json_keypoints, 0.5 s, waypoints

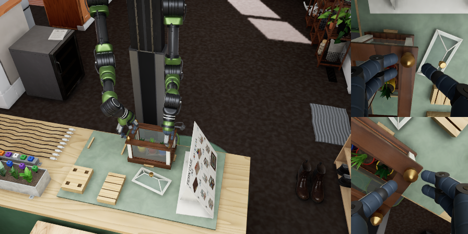R 603 96 1062, -1 0 -100, 65 -76 0, 34, tips 0 -26 145, 12 25 147, -12 25 146. L 607 322 1063, -1 0 -100, 100 -1 -1, 34, tips 0 26 145, 12 -25 147, -12 -25 147. Base. Camera 1686 591 2301, -71 -15 -69, -22 97 1
{"right": {"points": [604.0, 96.2, 1182.4, 585.7, 116.0, 1062.4, 620.8, 75.1, 1062.4], "thumb": [0.0, -26.1, 145.1], "index": [11.5, 24.8, 146.6], "middle": [-11.5, 24.9, 146.4]}, "left": {"points": [607.7, 322.0, 1182.8, 633.8, 322.0, 1062.7, 580.1, 322.6, 1063.0], "thumb": [0.0, 25.9, 145.3], "index": [11.5, -24.9, 146.6], "middle": [-11.5, -25.0, 146.8]}, "base": [0.0, 0.0, 0.000]}

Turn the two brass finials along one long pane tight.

{"right": {"points": [605.0, 98.2, 1182.4, 587.4, 118.0, 1062.4, 622.4, 78.0, 1062.5], "thumb": [0.0, -25.4, 145.0], "index": [11.5, 24.7, 146.6], "middle": [-11.5, 24.7, 146.3]}, "left": {"points": [607.4, 321.9, 1183.0, 633.6, 321.7, 1062.9, 580.0, 322.2, 1063.2], "index": [11.5, -24.9, 146.5], "middle": [-11.5, -25.8, 146.7]}, "base": [0.5, -0.5, 0.000]}
